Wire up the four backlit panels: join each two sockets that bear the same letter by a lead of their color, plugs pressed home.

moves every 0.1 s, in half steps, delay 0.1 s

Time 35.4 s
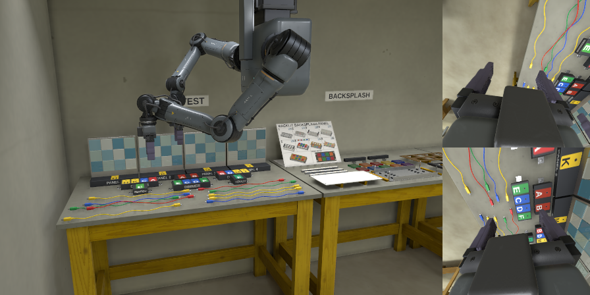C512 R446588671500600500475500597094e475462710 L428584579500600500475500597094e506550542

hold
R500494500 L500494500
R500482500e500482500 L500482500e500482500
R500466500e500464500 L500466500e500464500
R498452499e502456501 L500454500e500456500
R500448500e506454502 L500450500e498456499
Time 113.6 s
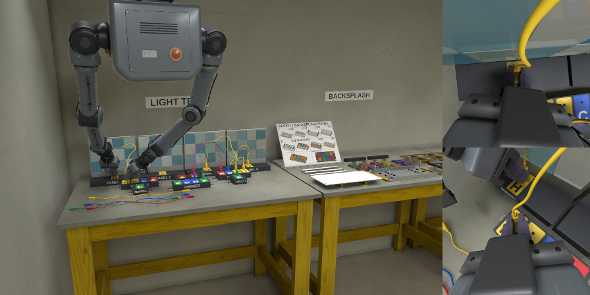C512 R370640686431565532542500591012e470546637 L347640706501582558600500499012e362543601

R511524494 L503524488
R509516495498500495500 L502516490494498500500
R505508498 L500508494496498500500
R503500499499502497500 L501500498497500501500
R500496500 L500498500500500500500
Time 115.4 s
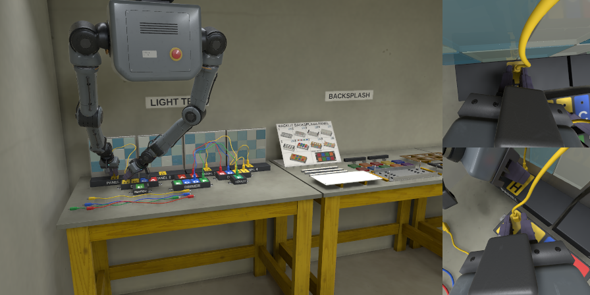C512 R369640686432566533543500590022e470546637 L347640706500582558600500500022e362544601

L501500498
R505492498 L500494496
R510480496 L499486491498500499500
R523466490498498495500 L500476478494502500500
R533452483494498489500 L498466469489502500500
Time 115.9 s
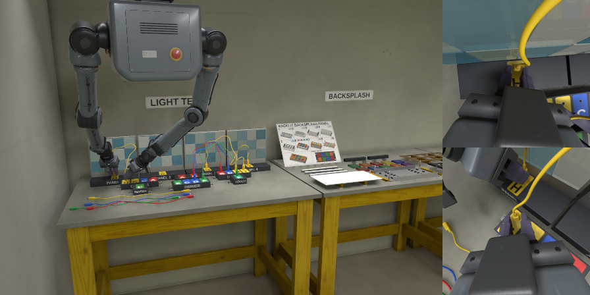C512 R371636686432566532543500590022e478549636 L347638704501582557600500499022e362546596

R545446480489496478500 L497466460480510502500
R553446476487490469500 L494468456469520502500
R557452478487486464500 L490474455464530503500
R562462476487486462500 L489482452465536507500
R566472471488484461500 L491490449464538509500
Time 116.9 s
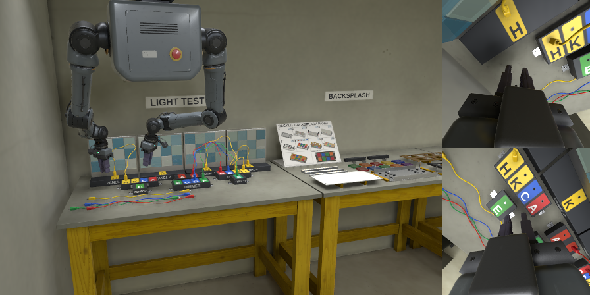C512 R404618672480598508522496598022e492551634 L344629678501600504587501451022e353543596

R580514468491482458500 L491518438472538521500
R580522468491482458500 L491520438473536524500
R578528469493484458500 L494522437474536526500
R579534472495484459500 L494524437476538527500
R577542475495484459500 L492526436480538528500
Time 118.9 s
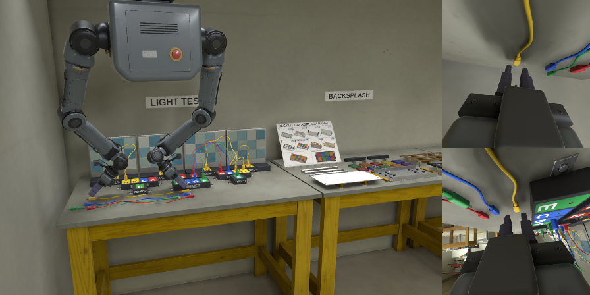C512 R454643659565575512481500598022e481549637 L339645638431571486519500402022e347543592

R504518500 L501514503
R503522499 L501518503
R502522501 L500518500
R499518502 L500512500
R500512500 L500508500
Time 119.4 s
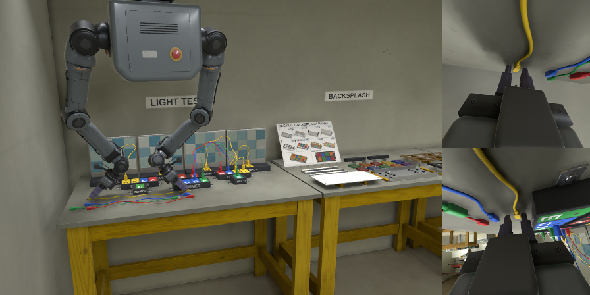C512 R455649659565575512481500598022e478548639 L339649638431571486519500402022e350543595

hold
hold
R500500500502500501478 L502500501500500500478
L500500500
hold
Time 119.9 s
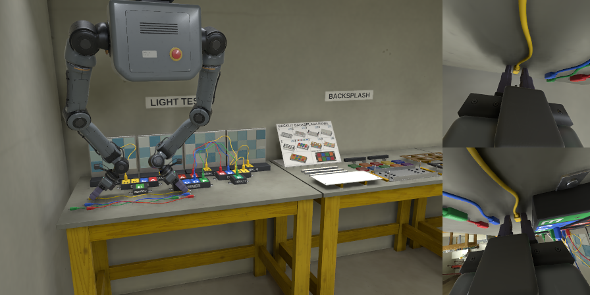C512 R455649659564575513481499598017e478548639 L339649638431571486519500402019e350543595

hold
hold
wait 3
R497492501498502504500 L503494503502498496500
R495482502497504507500 L508486508503492493500
R491468505497510514500 L514476514503484486500
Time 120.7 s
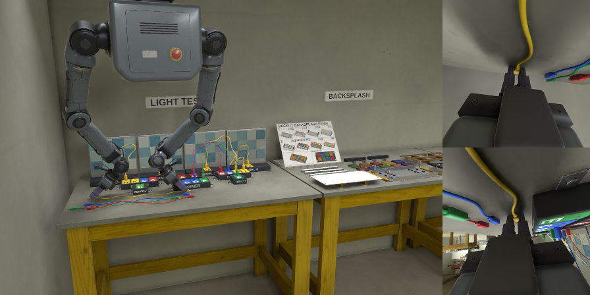C512 R454649659563576512482500598012e479548639 L339649638432572486520500402012e350543595

R485454509498516521500 L521464522504478480500
R481442520499520528500 L526454530509472473500
R475434529500524532500 L530446538513466469500
R474432537501526535500 L533444542516462467500
R471436544504526536500 L536444545517460468500
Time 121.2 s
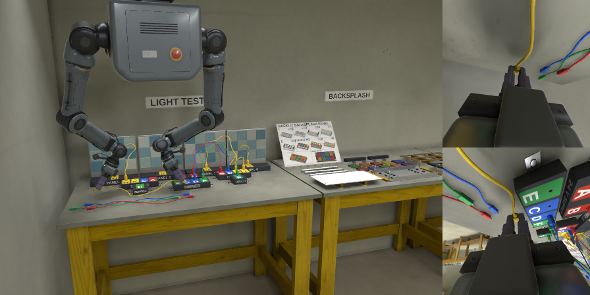C512 R449633665543591500500499600012e491552627 L346636647457587478545500411012e351546586

R469442550507526535500 L537448546519460469500
R465448555509528536500 L537452546522462472500
R463454558509528536500 L537456546526462474500
R463458563512526535500 L541460547528462475500
R461466564513526536500 L539466546529462477500
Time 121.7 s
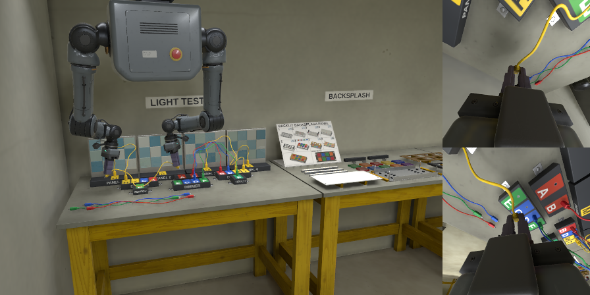C512 R440620678512599500524497597012e490553621 L356624658487598487572500431012e363550582

R462472566513528536500 L539470546531460478500
R462480566516528535500 L537476546532462481500
R460486566517526533500 L538482544533462483500
R463494563517526533500 L537488541536462487500
R463500563519526534500 L536494539537462489500
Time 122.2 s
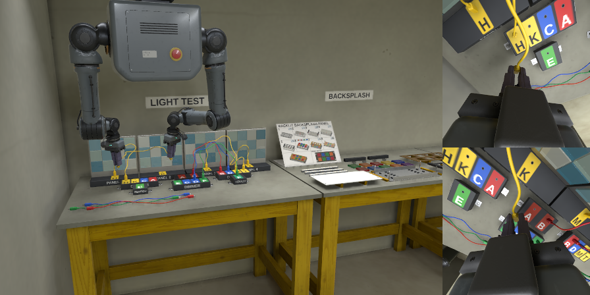C512 R428612698479596516552497586012e501551630 L367615672507598519594500466012e372553574

R465508559521526533500 L535502536538462492500
R468516558524526531500 L535508536537462494500
R470526552525526530500 L532516533538462496500
R474532548525526528500 L529524529539462501500
R474542543526526526500 L524536525535464504500
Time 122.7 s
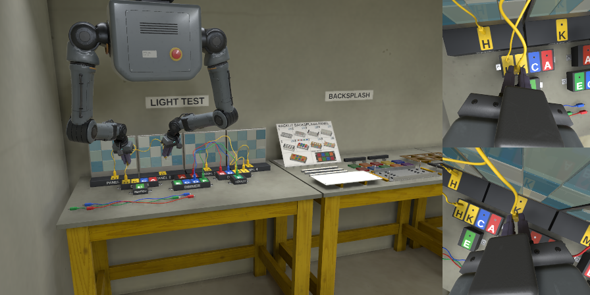C512 R419616714459581542572500570012e505550631 L376617682499585553600499503012e366553565

R476552538526524521500 L521546522533466505500
R481560531521516513500 L515554521524476505500
R486564523513510505500 L510558517513486505500
R489550515 L504546512
R493532506 L502532505
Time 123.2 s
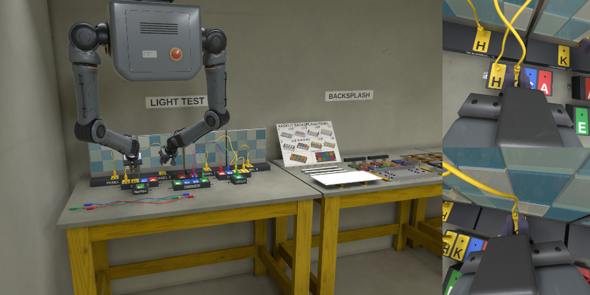C512 R413631723456566562582500558012e492551633 L381631688482571569597500526012e375553572

R500518500 L501516503
hold
hold
hold
hold
R500506500 L500508500504500502500
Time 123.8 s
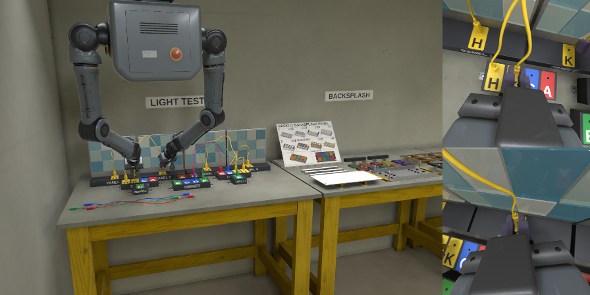C512 R413634723457566562582500557012e491551634 L381634689482571568597500525012e376553573

R498512499 L498514499508500501500
R498514499 L500514500
R498514499 L500514500502500501500
R502512501 L499512502
R502510501 L500510500
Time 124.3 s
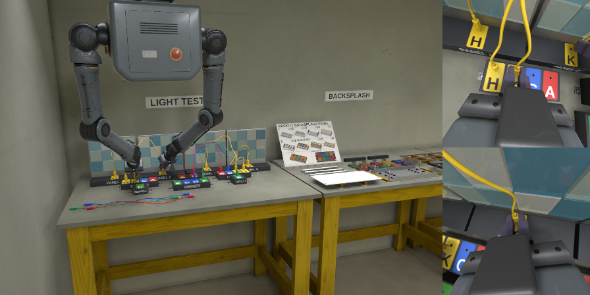C512 R413637723457566562582500557012e489550635 L381637689481568571597500525012e377553574

R500512500 L501510498
R502514496 L502514496498500499500
R504518495496500498500 L500520494
R505524493 L499524491496500500500
R506530490 L500530489494500500500
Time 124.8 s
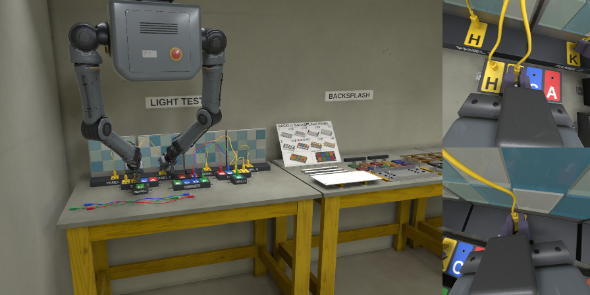C512 R413639723456565562582500558012e487550635 L381639689481567572597500526012e378553576

R506534490495500496500 L501530487492500499500
R506528490 L501530487
L501528487
R506522492 L500522489494502500500
R504514495495500496500 L501514492
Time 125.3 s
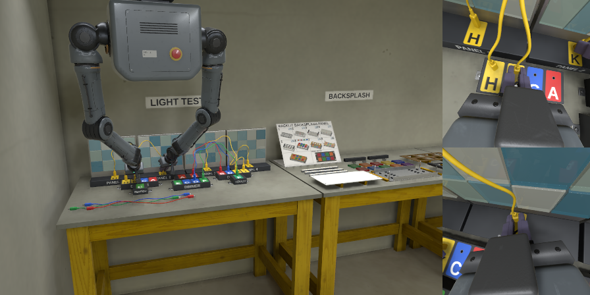C512 R413640723456565562582500557012e486550636 L381640689481567572597500526012e378553576

R502506496496500498500 L500506496496502498500
R500500500498500499500 L501500498498500499500
R500498500 L500498500
hold
hold
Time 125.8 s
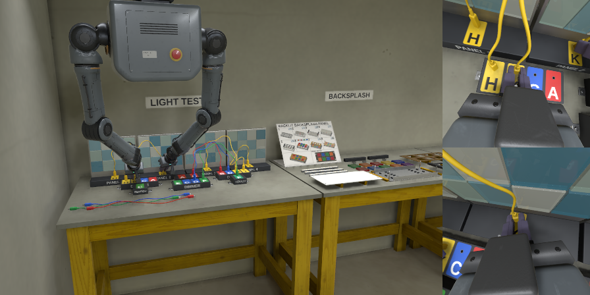C512 R413640723456565562582500558012e486550636 L381640689481568571597500526012e378553576

R500498500500500500510 L501498498502500501510
hold
hold
hold
hold
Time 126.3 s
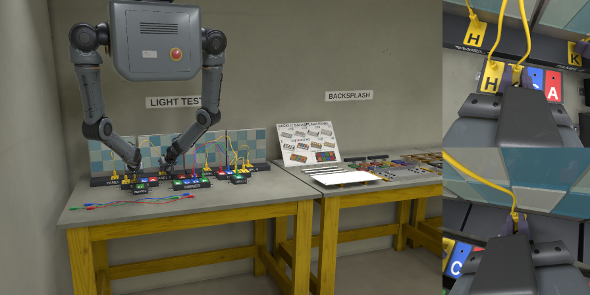C512 R413640723456565562582500558014e486550636 L381639689481567572597500526022e378553576

hold
R502496496 L499496497
R506488492 L501488492498500499500
R514480482495500496500 L500478478492502499500
R521468470489498491500 L499468465486504497500
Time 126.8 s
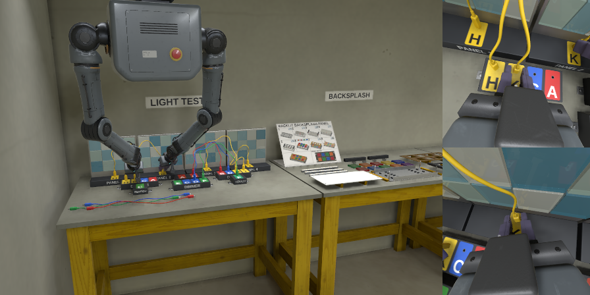C512 R414637722457566561582500558022e491551633 L381637687481568571597500525022e377553572

R525464460482492486500 L493464458478510495500
R529470456477486482500 L489470454468520493500e448498459
R530476454475480477500 L482476454464528494500
R529482449474474474500 L477480451462534497500
R534488445477472471500 L476486447461538499500
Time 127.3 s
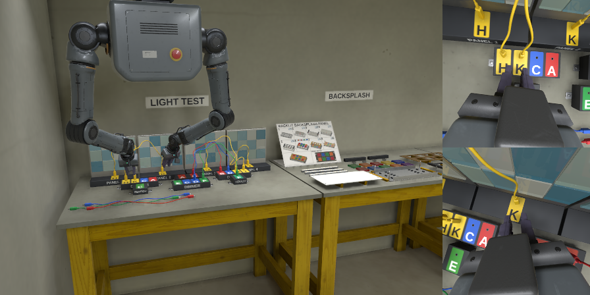C512 R420629712462581545576499565022e503551630 L379630676494583555599500512022e367553562

R534494443478470469500 L473494446462538502500
R534500438478470469500 L470500440462538504500
R536504435481470468500 L471502438461538506500
R539508432483470467500 L470506436461538510500
R538512429483470467500 L470510436462538513500
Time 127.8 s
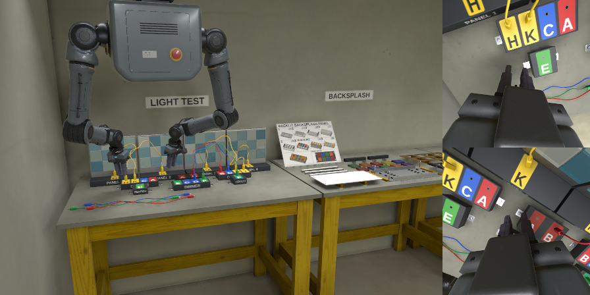C512 R432628694482597518551494586022e507551629 L370628659504598518596501472022e365553564

R539516427484470465500 L469514433464538513500
R537518425486468466500 L468516431465538516500
R538520423486468466500 L471520430466536520500
R538522423487470464500 L471522430469536524500
R539524425488470465500 L468522431470538525500
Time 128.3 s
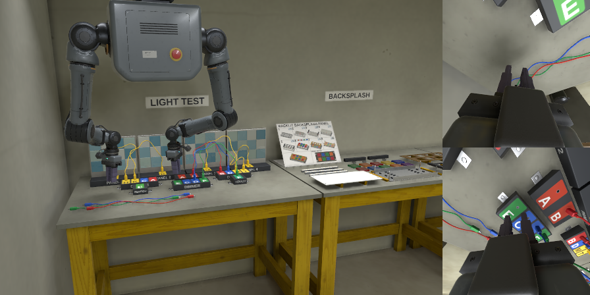C512 R442631675508600505525494597022e505552626 L363631642491599489582501443022e364553566

R539526425490470466500 L469524429472538525500
R540526428491472464500 L472526430474536526500
R539526427494472463500 L471526430477536529500
R535526430497472464500 L472526432481536531500
R534526432499472465500 L475526434483536532500
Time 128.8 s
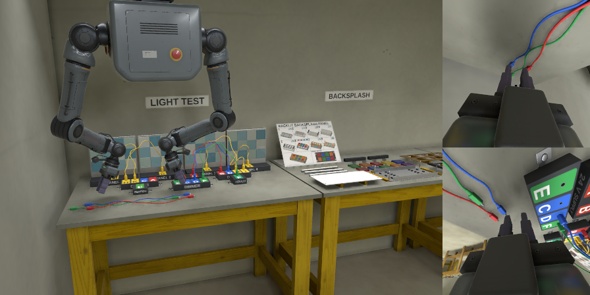C512 R453638655540591504495498600022e503552624 L355638622459587473556501417022e352550566

R532522442502476468500 L480524442483532530500
R525518454504480474500 L483520452488526525500
R518514466503486482500 L488514465493520517500
R511508479502492490500 L492508477495512511500
R506504490500494494500 L496504490498506506500
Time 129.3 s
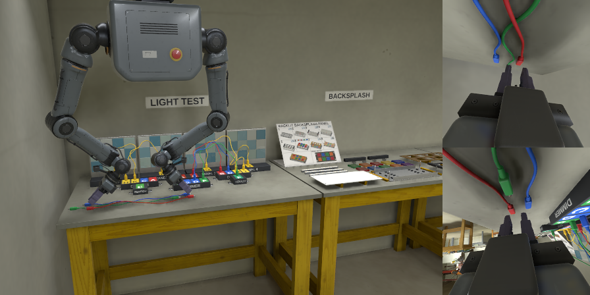C512 R461644640562577517473500596022e497553625 L349644607431569479530500404022e345547572

L501502498
hold
hold
hold
hold
R500502500 L502502501
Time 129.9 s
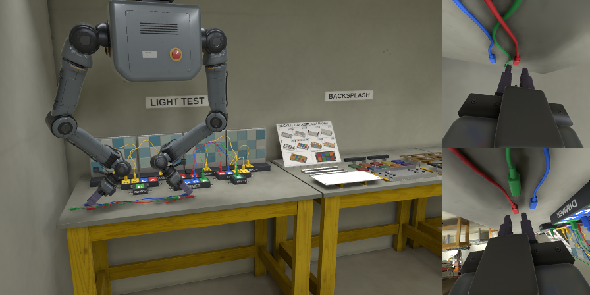C512 R461645639563576519471500596022e497553625 L349644606430568479528500404022e345547572

R500504500 L501504503
R502510501500502500500 L500508504
R499514502 L500512504
R499516502 L501514503
R500516500 L502514501
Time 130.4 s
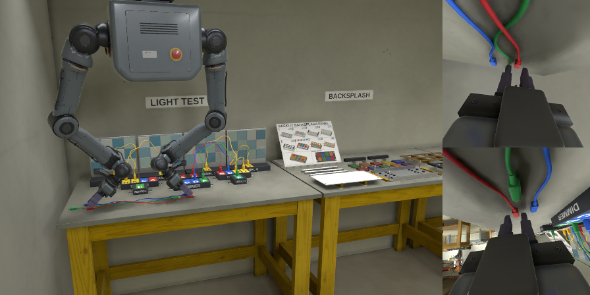C512 R461647639563576518472500596022e495553626 L349647607430568479528500404022e346547574

R502512501 L500510500
R500506500 L500506500
hold
hold
R500502500500500500478 L501500498500500500478
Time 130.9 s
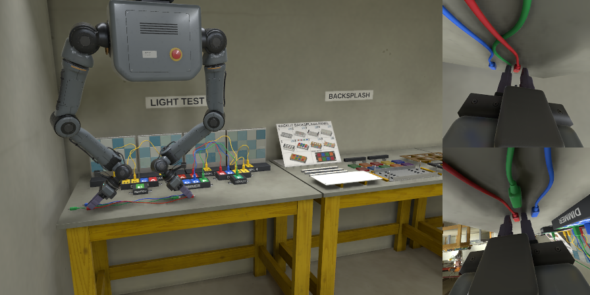C512 R461649639563576518472500596022e494552627 L349648607430568479528500404022e347547576

hold
R500500500 L500500500
hold
hold
hold
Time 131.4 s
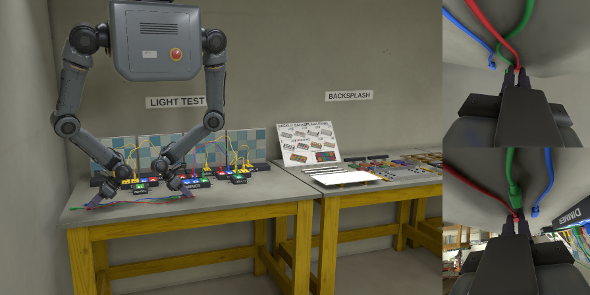C512 R462649639563576518472500596012e493552627 L349648607430568480528500404012e347547576

hold
hold
R499494502500504504500 L505494504502498496500
R497486507499508508500 L509488510503496493500
R496476516497514514500 L518476520503490486500
R492464525496522520500 L526464532506486481500
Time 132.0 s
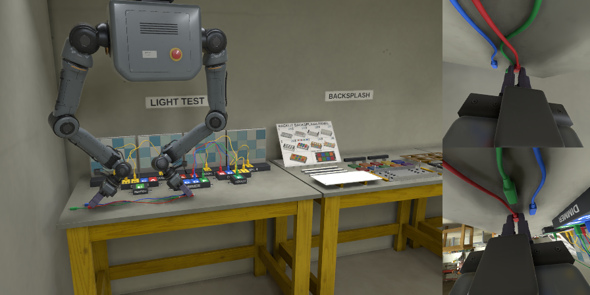C512 R461647640560579514477500597012e496552627 L350646608433571479530500405012e346547574

R491452537498530527500 L537454548511482474500
R488446545499536534500 L543448559513478469500
R489444554503538536500 L547444569516476467500
R489444558504538536500 L548446572517476468500
R486448559509538536500 L549450576519476469500
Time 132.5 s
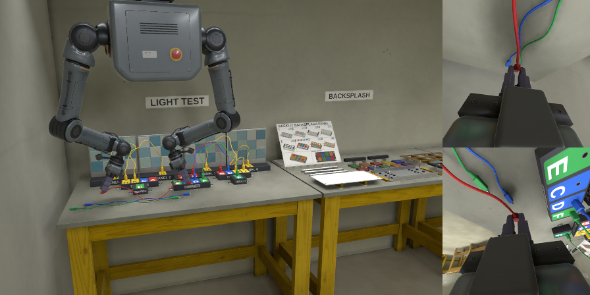C512 R457632654532595497512499599012e508553612 L363631626464591479551500414012e357551563

R486452559512538535500 L548454578520476472500
R485456563514538534500 L549456581522476472500
R485460563514540534500e488502478 L550460583523476471500
R485464563517540533500e498500488 L550466583524478473500
R487468564519538532500 L550472583526478474500
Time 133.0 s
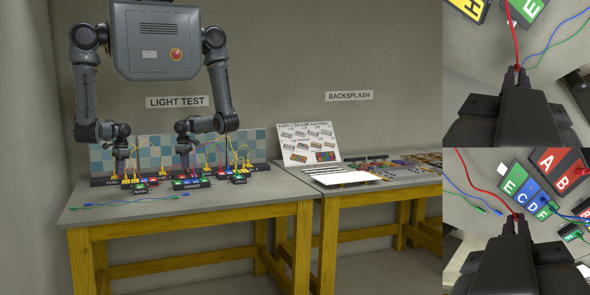C512 R454621669502600502546497589012e506553604 L375620646492599492568500426012e372554566

R486474561520538530500 L549478581528476475500
R485480559523540529500 L550482579530476475500
R485488557525540528500 L546488577531476478500
R486494555528538527500 L546494573531476478500
R483500551529538525500 L543500569533476479500
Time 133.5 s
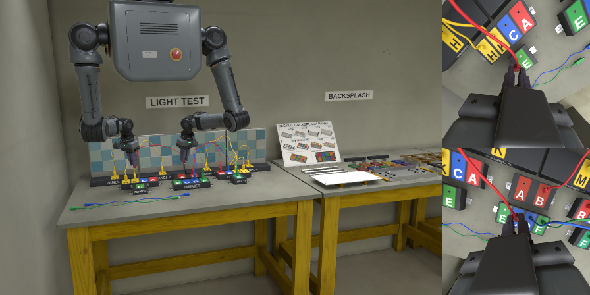C512 R449615688479593530578498562012e521549607 L390615670514596523584500446012e376554572

R485508548531538524500e529490510 L540508566534476481500
R486518544533538520500 L536518560533476483500
R488526539534538516500 L534524553535476484500
R487536536533538514500 L530534549534478486500
R490546530531534508500 L526546541531480489500
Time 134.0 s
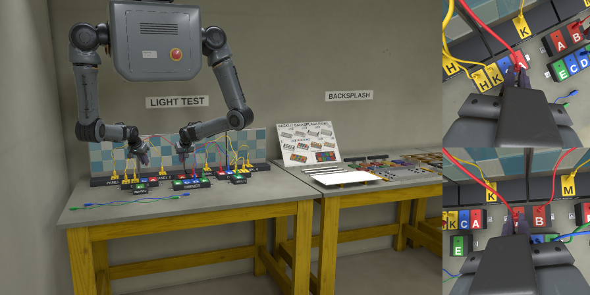C512 R445619699478576561594501533012e522549608 L399619686520583552593500464012e373554571

R489554526524524504500 L520554534524484495500
R492558520514514502500 L515558526514490497500
R494548515 L508548516507496499500
R495532507500502500500 L506532507
R500516500 L502516501
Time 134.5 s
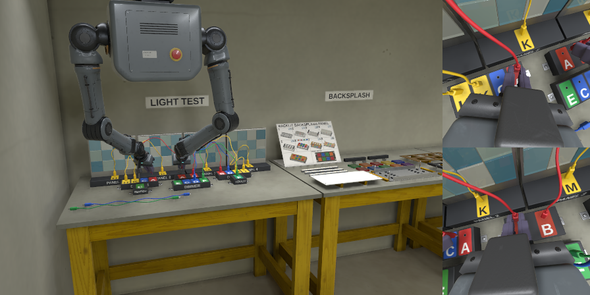C512 R443633705487565575599500517012e505553610 L403633694518573566597500474012e378553578

L501506498
hold
hold
hold
R498508499 L499506502
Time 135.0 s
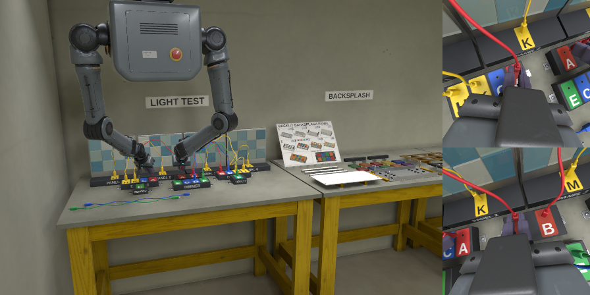C512 R443633705487566574599500517012e505553610 L403634694518573566596500474012e378553578

R497516501 L499512502498500499500
R497516501 L499514502
R500514500 L499514502
R501512498 L500512500
R500510500 L500510500
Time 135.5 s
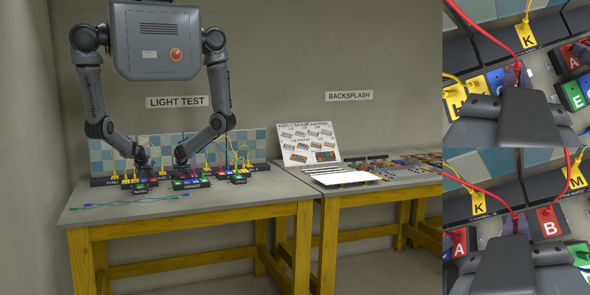C512 R443637705487566574599500517012e503553611 L403637694518573566596500474012e378553580

R500510500 L501512498
R502514496498500499500 L500514496497500501500
R502518494 L499520493
R503522493496500498500 L497526490495500502500
R504526491494500498500 L498530488
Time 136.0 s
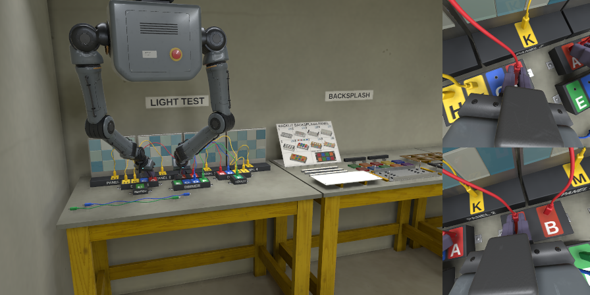C512 R443639705487565575599500517012e501553612 L403639694518573566596500473012e379552581

R505528489492500499500 L496534488492500503500
L497528486
L496528488
R503522493494500498500 L497522490493498501500
R502514494 L499514493495498502500
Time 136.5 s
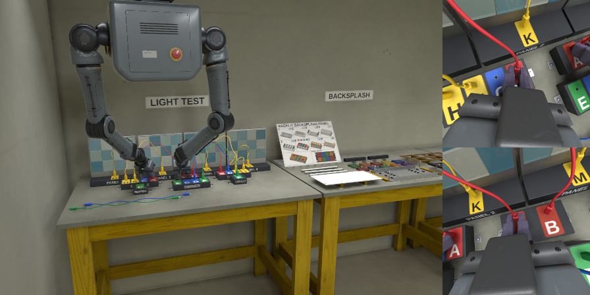C512 R443640705487564575599500517012e501554612 L403640694518573566596500473012e379552582

R501506498496498498500 L500506496496500500500
R500500500498498499500 L500500500498500499500
R500498500 L500498500
hold
hold
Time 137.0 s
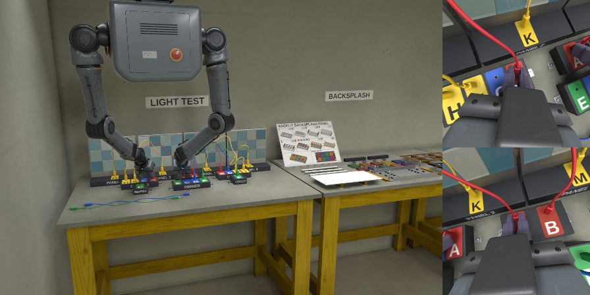C512 R443640705487565575598500517012e501554612 L403640694518573566596500474012e379552582

hold
hold
hold
R500498500500502500510 L500498500500500500510
hold
hold
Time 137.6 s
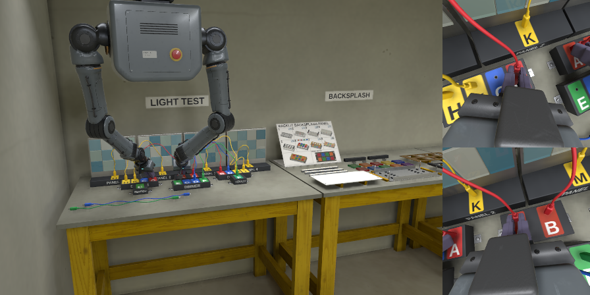C512 R443640705487566574599500517012e501554612 L403640694518573566596500474012e379552582

hold
hold
hold
hold
R500496496 L498496495
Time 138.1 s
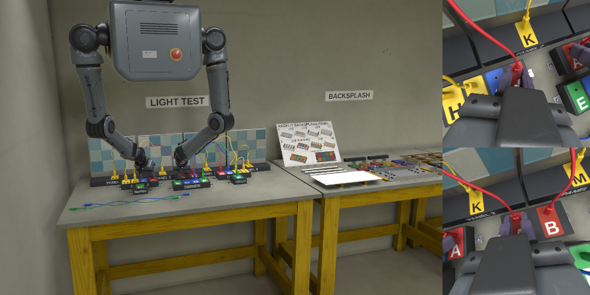C512 R443639705487565575599500517022e501554612 L403639694518573566596500474022e379552582

R503486488 L495486487497500501500
R505474478492496499500 L489474474492500503500
R507466468484494496500 L482466465485502505500
R509464467476486495500e557488489 L476466460476508505500
R508470464468476493500e565486501 L465470458470516509500
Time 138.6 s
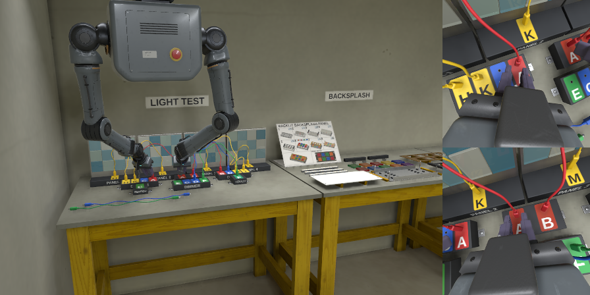C512 R444634701487570570598500519022e507553608 L401634689517577561596500473022e377553575

R511476468465468490500 L464476457467520512500
R508484464464462487500 L461482454466524514500
R509490463466460484500 L455490451465526516500
R509494463466460482500 L452494448467526517500
R509500463469460481500 L451498445469524518500
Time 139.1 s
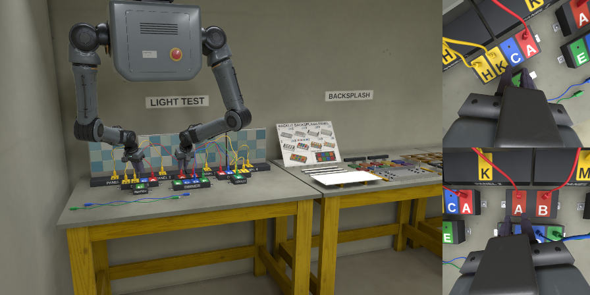C512 R447628690480591536586499551022e519550610 L389628675515595528588501453022e370553574

R510504459470458479500 L450502443468524519500
R509508456471458475500 L448506442470526520500
R507510457473460472500 L446510441469526522500
R506516455475460470500 L445514439470524525500
R506518455477460471500 L445516439473524524500
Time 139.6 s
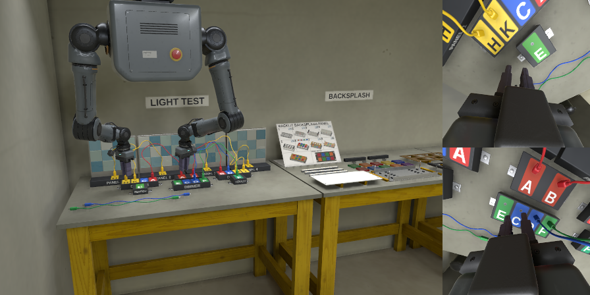C512 R450629678495600505560499580022e508553613 L375629659498600499575500433022e366552576

R506520453481460468500 L445520434474526526500
R505522450483460467500 L445520434476526527500
R507522451486460466500 L444520436478524528500
R507524451488460465500 L446522437480524528500
R507526451491460464500 L448524437481524531500
